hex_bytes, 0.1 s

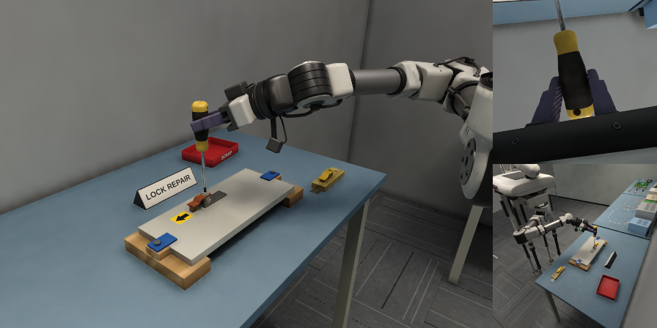R -85 225 662, -87 40 30, -32 1 -95, 32. Base. Camera 459, 0 43 90, 100 -1 0

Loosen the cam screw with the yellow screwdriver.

8028017FD7247F779AFFD800800800
